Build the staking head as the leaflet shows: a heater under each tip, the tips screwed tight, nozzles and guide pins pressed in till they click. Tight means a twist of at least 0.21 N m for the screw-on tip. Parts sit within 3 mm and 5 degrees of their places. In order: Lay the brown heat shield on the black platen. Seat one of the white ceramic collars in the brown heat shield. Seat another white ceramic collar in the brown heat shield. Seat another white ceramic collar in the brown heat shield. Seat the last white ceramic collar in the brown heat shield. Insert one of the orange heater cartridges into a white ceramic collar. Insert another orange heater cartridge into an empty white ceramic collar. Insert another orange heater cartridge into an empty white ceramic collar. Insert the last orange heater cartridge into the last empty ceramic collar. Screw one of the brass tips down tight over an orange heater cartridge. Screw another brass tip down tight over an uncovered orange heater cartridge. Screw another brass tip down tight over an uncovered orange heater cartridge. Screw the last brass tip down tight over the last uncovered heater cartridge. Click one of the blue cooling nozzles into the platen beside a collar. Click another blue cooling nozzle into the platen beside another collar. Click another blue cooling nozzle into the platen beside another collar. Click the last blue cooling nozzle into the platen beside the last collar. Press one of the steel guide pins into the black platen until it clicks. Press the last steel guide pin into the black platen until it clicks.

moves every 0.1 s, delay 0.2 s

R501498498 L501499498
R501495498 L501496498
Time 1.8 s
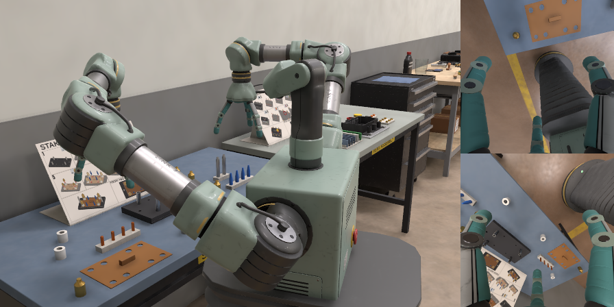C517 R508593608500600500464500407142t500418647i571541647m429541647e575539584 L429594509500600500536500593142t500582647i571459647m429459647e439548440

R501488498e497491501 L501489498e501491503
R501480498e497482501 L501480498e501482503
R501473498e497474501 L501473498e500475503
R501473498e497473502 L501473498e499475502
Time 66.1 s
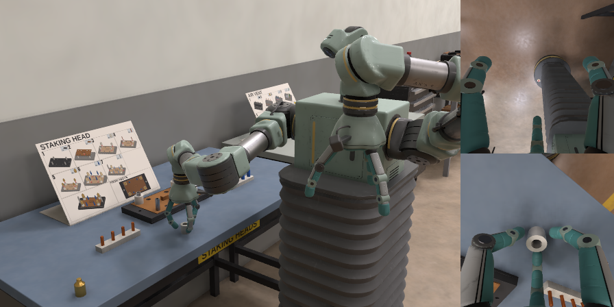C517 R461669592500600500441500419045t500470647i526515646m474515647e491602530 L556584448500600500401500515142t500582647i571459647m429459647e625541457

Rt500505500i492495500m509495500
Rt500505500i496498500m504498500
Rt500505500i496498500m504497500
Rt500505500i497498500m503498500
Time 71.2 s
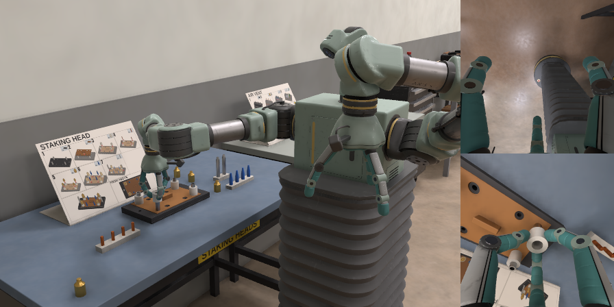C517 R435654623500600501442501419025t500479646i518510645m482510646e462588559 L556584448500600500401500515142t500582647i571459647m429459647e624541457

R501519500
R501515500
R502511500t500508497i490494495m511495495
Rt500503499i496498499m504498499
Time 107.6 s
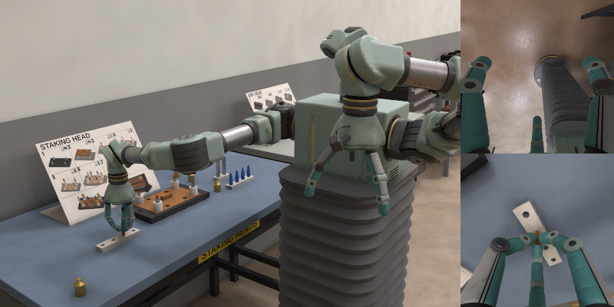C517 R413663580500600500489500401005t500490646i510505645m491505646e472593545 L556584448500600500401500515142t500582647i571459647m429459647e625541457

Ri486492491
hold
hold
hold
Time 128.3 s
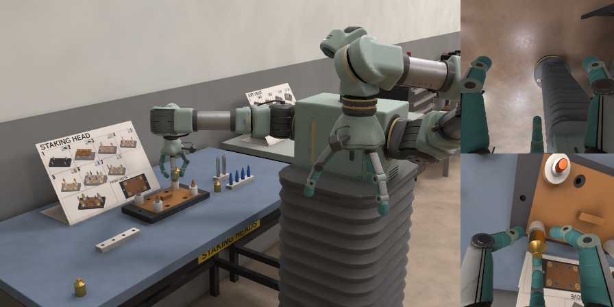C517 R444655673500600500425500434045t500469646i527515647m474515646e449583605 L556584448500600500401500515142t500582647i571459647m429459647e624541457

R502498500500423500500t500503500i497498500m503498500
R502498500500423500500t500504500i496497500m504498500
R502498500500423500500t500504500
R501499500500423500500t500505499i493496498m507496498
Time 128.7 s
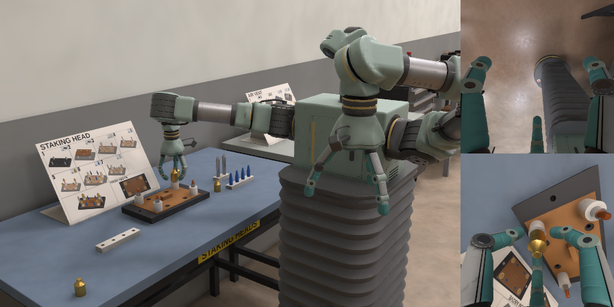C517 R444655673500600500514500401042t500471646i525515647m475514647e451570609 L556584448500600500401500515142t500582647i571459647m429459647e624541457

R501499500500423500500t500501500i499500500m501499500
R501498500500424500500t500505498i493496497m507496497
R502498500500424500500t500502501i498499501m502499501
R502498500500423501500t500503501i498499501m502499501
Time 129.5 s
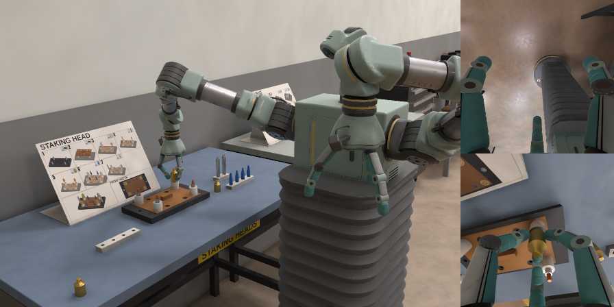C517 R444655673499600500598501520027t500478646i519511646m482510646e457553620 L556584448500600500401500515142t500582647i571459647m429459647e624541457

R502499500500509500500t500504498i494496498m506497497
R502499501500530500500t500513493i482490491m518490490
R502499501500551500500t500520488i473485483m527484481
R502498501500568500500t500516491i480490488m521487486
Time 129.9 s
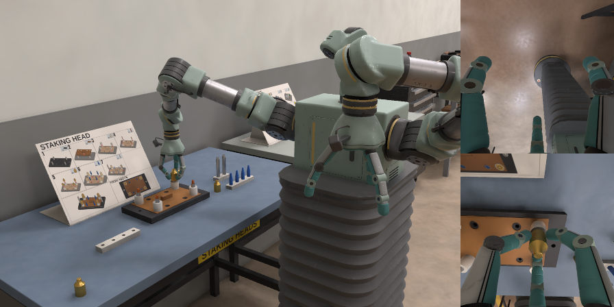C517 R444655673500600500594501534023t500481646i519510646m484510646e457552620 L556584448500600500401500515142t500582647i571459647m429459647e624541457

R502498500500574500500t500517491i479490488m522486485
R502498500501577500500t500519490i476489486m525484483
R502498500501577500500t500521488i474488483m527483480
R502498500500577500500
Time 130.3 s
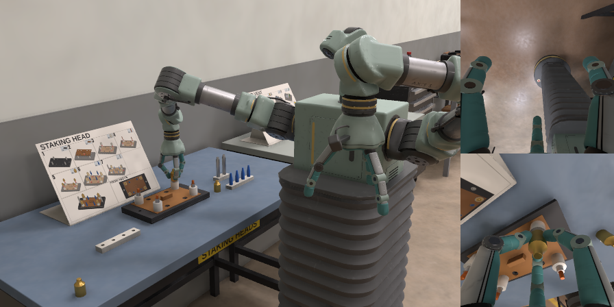C517 R444655673500600500596500473021t500482645i517509645m485509645e454558615 L556584448500600500401500515142t500582647i571459647m429459647e624541457

R502498500500577500500i474488484
R502498500500577500500
R502498500500577500500
R502498499500577500500
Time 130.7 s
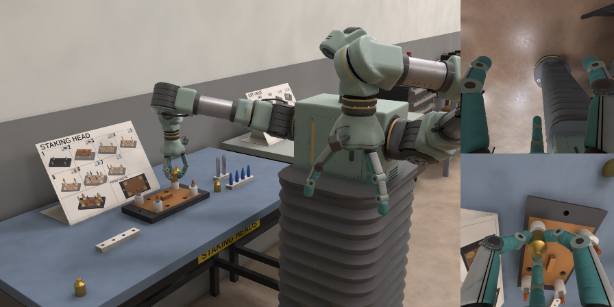C517 R444655673500600500531500405020t500482645i517509645m485509645e451571608 L556584448500600500401500515142t500582647i571459647m429459647e624541457

R502498499500577500500
R501498499500577500500i474489484m527483480
R501498499500577501500
R501498500500577501500
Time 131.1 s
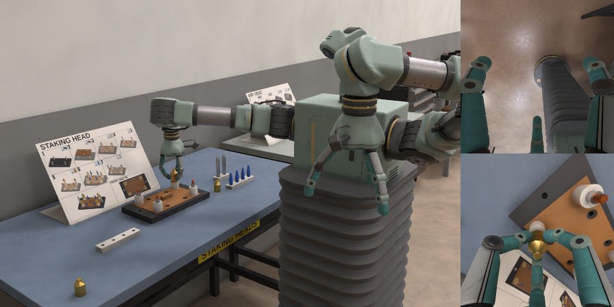C517 R444655673501600501447501415020t500482645i517509645m484509645e449582605 L556584448500600500401500515142t500582647i571459647m429459647e624541457

R501498500500577501500e500526497
R501498500500577500500
R501498500500577500500
R501498500500577500500
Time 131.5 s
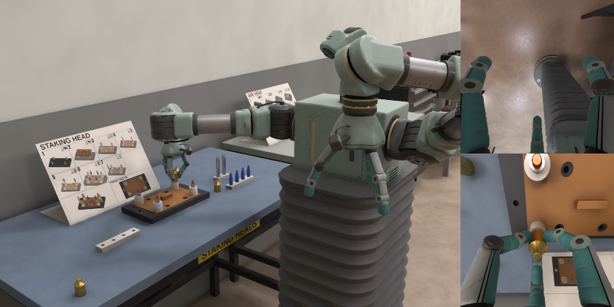C517 R444655673500600500403500476020t500482645i517509645m484509645e449589604 L556584448500600500401500515142t500582647i571459647m429459647e624541457

R501498500500577501500
R501498500500577501500
R501498500500577501500i474490484m527482480
R501498500500577501500
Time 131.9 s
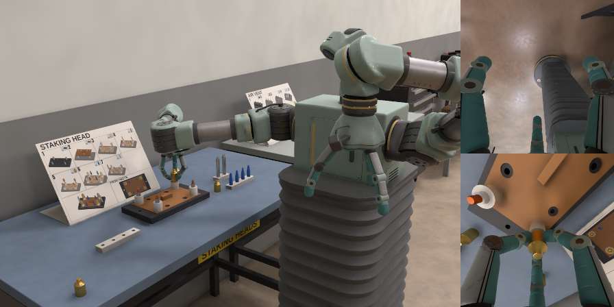C517 R444655673501600500426501568020t500482645i517509645m484509645e450601604 L556584448500600500401500515142t500582647i571459647m429459647e624541457

R501498500500577500500
R501498501500577500500
R501498501500573501500
R502497501500553501500
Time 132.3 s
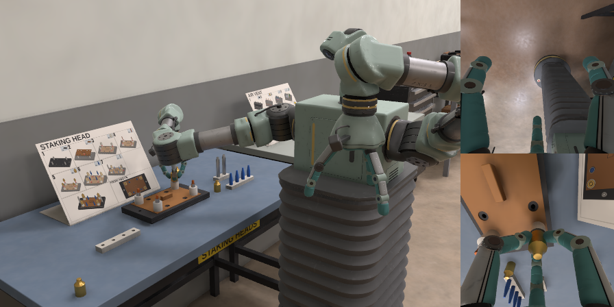C517 R444656673501600500505500600020t500483645i516510645m484508646e452611606 L556584448500600500401500515142t500582647i571459647m429459647e624541457

R502497500500530501500
Rt499519490i478491487m525484483e501500499
Rt499514493i483494492m520487488
Rt499514493m520487487
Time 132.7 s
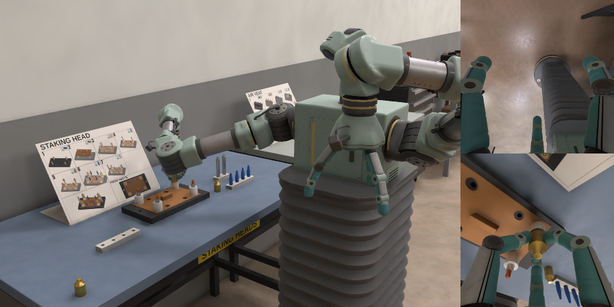C517 R444656673500600500558500582020t500483645i516510645m484508646e454615607 L556584448500600500401500515142t500582647i571459647m429459647e624541457

Rt499514493
Rt499514493i482493491
hold
R502498501500499500500t499511495i486495494m516490491
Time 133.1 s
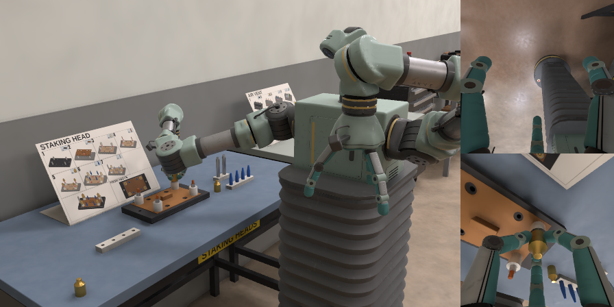C517 R444655673500600500559500581021t500482645i516510645m484508646e454614607 L556584448500600500401500515142t500582647i571459647m429459647e624541457

R502498501500497500500t500504498i495498498m506496497
R502498500500494500500t500499500i501500500m499500500
R502498500500492500500t500498500i502501500m499501500
R501498500500488500500t500497500i503502500m498502500
R501498500500470501500t500497500i503502500m497502500
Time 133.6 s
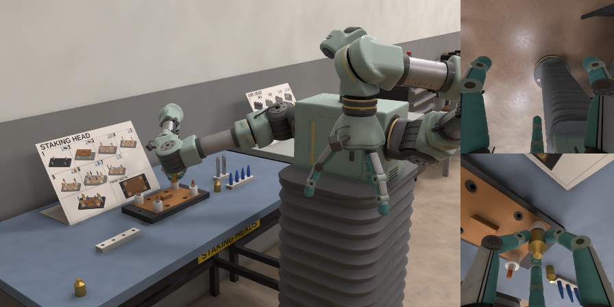C517 R444655673500600500556500583024t500480646i518511646m482508646e454614607 L556584448500600500401500515142t500582647i571459647m429459647e624541457

R501499500500449501500t500491500i507504500m492506500
R501499500500433501500i506503501
R501499500500426500500i505503501
R501498500500424500500
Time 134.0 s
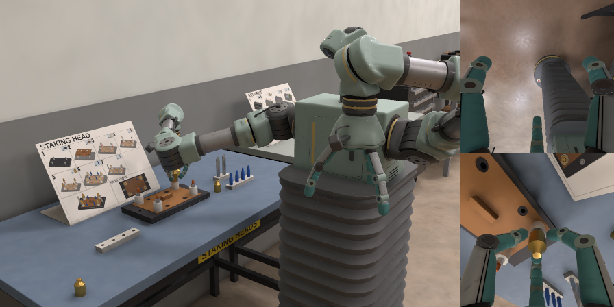C517 R444655673500600500521501598037t500473646i523514646m477512646e453611606 L556584448500600500401500515142t500582647i571459647m429459647e624541457

R502498500500423500500
R502498500500423500500i501500500e495469495
R501498500500423501500
R501498500500423501500
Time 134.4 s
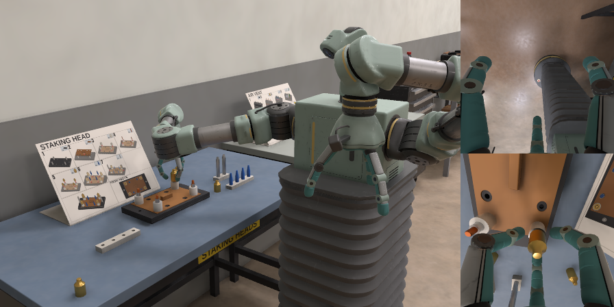C517 R444655673500600499439501580045t500470646i526516646m474515646e451602605 L556584448500600500401500515142t500582647i571459647m429459647e624541457

R501498500500423501500
R501499500501423500500m500501500
R501498500501423500500
R501498500501423500500
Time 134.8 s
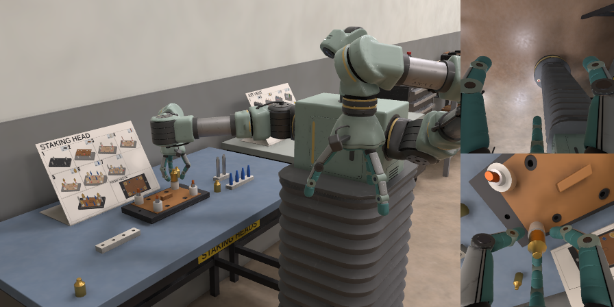C517 R444655673500600499400500493045t500470646i526515646m474515646e449590605 L556584448500600500401500515142t500582647i571459647m429459647e624541457

R502498500500423500500
R502499500500423500500
R502499500500423501500
R501498500500423501500
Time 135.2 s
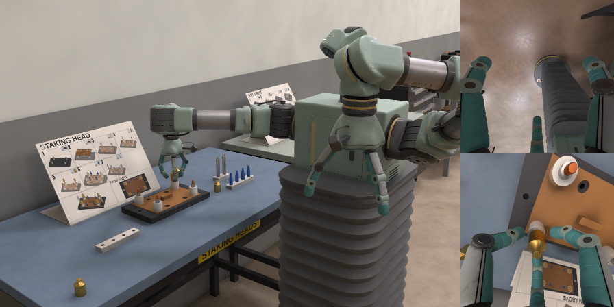C517 R444655673500600499441500419045t500470646i526515646m474516646e449581606 L556584448500600500401500515142t500582647i571459647m429459647e624541457

R501498500500423501500t500503500i497498500m503498500e505468508
R501498500501423500500t500504500i496498500
R501498500501423500500m503498500
R502498500501423501500t500505499i493496498m507496498
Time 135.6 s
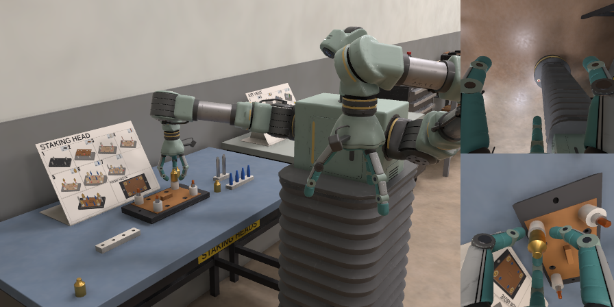C517 R444655673500600499525499403040t500472646i524514646m475514646e451571609 L556584448500600500401500515142t500582647i571459647m429459647e624541457

R502498500500423500500t500501500i499499500m501499500
R502499500500423500500t500505498i493496497m507496497
R501499500500423500500t500501501i499500501m500500501
R501498500500423501500t500502501i498499501m502499501
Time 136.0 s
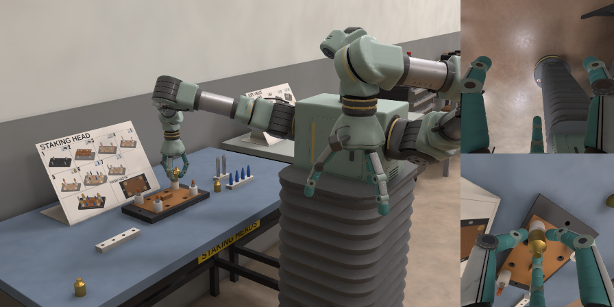C517 R444655673500600500590500457031t500476645i520511645m480512645e453561614 L556584448500600500401500515142t500582647i571459647m429459647e624541457

R501498500500428501500t500502502i499499502
R501498500500451501500t500504501i497498501m503498501
R502499500500477500500t500505500i501500500m503498500
R501499500500497500500m504498500
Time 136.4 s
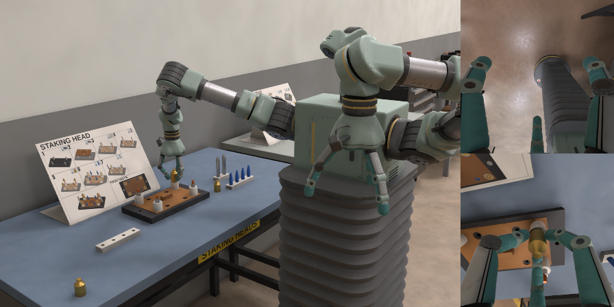C517 R444655673500600500594501535026t500479647i518511647m482511646e457552621 L556584448500600500401500515142t500582647i571459647m429459647e624541457

R501499500500509500500t500505498i493495497m505497498
R502498500500530500500t500513494i483490492m514492492
R502498501500551500500t500516492i479488489m518489489
R502498501500567500500t500518491i478488487m520487487
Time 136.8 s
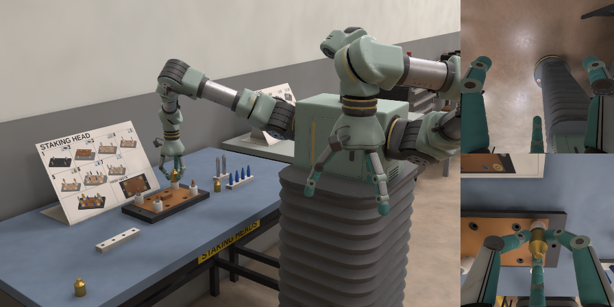C517 R444655673500600500596500530022t500481647i517509646m484510646e457553620 L556584448500600500401500515142t500582647i571459647m429459647e624541457

R502498500500574500500i478488487m520488488
R502498500500576500500t500520489i476486484m523487485
R502498500500577500500t500522488i473485482m526486483
R502498500500577500500t500524486i471484479m528485480
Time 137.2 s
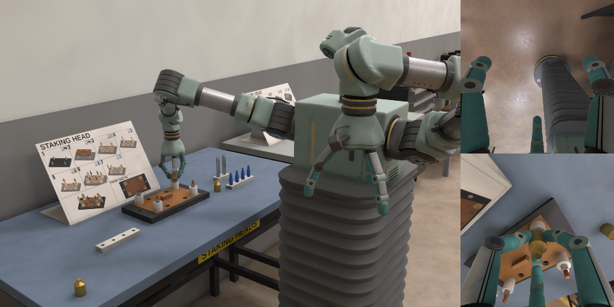C517 R444656673500600500588500453020t500482646i516509646m484508646e453562614 L556584448500600500401500515142t500582647i571459647m429459647e624541457

R502498500500577500500i471484480m527485481
R502498500499577500500
R502498500499577500500
R502498500499577500500
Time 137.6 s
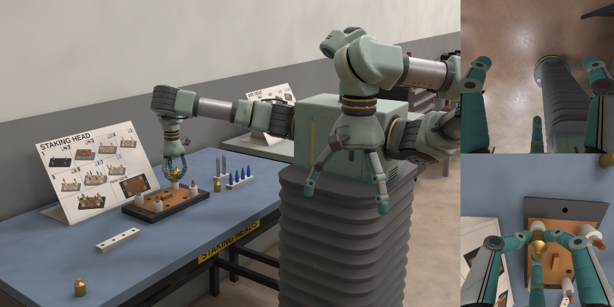C517 R444656673500600500520500402020t500482646i516509646m484508646e451572609 L556584448500600500401500515142t500582647i571459647m429459647e625541457

R502498499500577500500
R502498499500577500500
R501498499500577500500
R501498499499577500500
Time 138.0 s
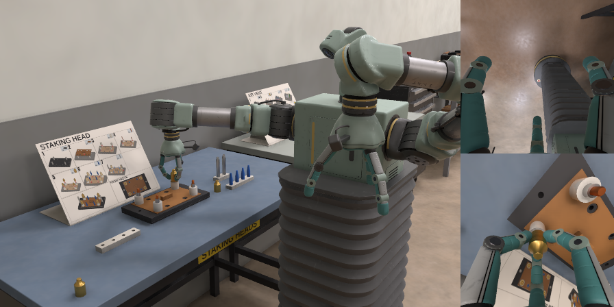C517 R444656674500600500447500415020t500483646i516509646m484508646e450579606 L556584448500600500401500515142t500582647i571459647m429459647e625541457

R501498499499577500500
R501498499499577500500e501526497
R501498500500577500500
R501498500500577500500
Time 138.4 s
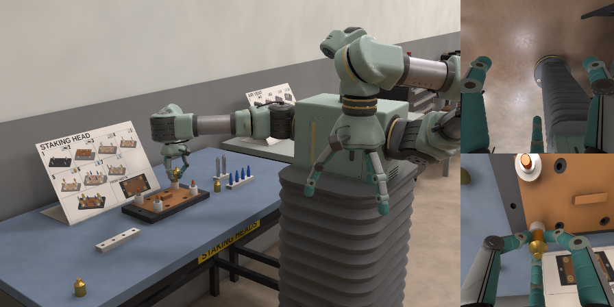C517 R444656673500600499400500498020t500483646i516510646m484508646e449592605 L556584448500600500401500515142t500582647i571459647m429459647e624541457

R501497500500577500500t500523487i472482479m528486481
R501498500500577500500
R500498500500577500500
R500498500500577500500
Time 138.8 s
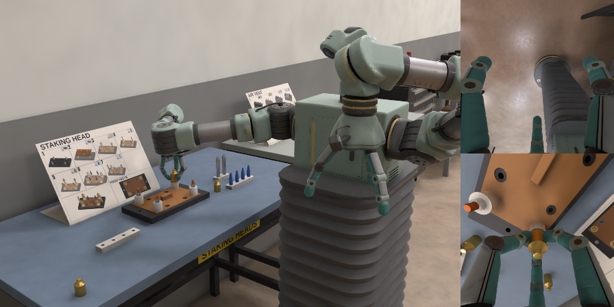C517 R444656673500600499434501575020t500482646i516509646m484508646e450601605 L556584448500600500401500515142t500582647i571459647m429459647e624541457

R500497500500577500500
R501497500500577500500e507525504
R501498501500573500500
R501498501500553501500
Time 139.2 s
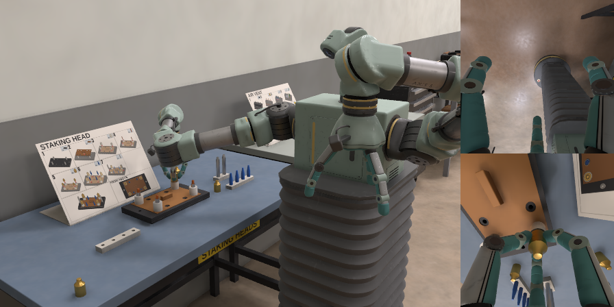C517 R444656673500600499505501600020t500483646i516509646m484508646e452608606 L556584448500600500401500515142t500582647i571459647m429459647e624541457

R501497501500530501500
hold
hold
hold
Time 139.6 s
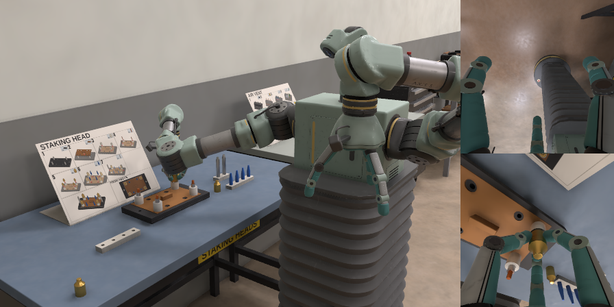C517 R444656673500600499559501581020t500483646i516509646m484508646e454615607 L556584448500600500401500515142t500582647i571459647m429459647e624541457

hold
R501498500
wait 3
R501498500500500500500
hold
hold
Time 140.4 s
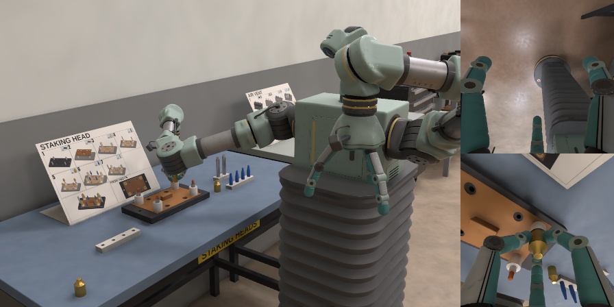C517 R444656673500600500560501580020t500483646i516509646m484508646e454615607 L556584448500600500401500515142t500582647i571459647m429459647e624541457

hold
R501498501500496500500t500516492i478487487m520489488
R501497501500493500500t500505498i493496497m506497497
R501497501500490500500t500499500i501500500m499500500
R501498501500486500500t500498500i502501500m499501500
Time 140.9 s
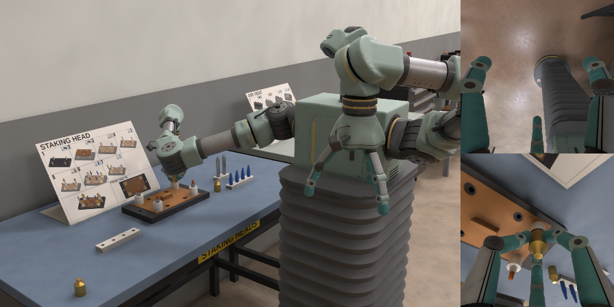C517 R444656673500600500559500581020t500482646i516510646m484508646e454615607 L556584448500600500401500515142t500582647i571459647m429459647e624541457

R502498501500469500500t500497500i503501500m499502500
R502498500500449500500t500496500i504501500m498503500
R502498500500433501500t500490500i509504500m492507500
R502498500500426501500
